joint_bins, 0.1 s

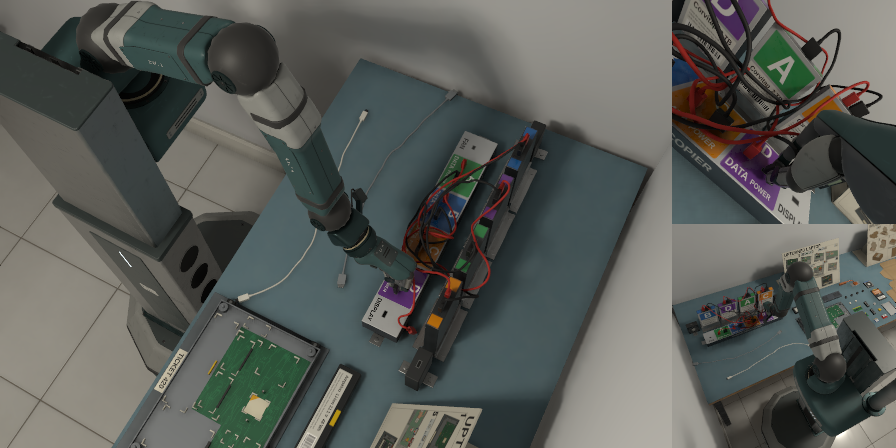R joints 94 59 109 -31 -7, 30 -552 59, -8 -10 -99, 3 -99 10, 0, tips 16 36 126, 16 53 126, 6 45 63. Torso joints 768. Base. Camera -459 -809 1431, 36 28 -89, 49 -87 -7

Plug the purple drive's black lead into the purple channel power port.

128 128 127 129 128 1 128 128 128 128 128 128 128 128 128 128 128 128 128
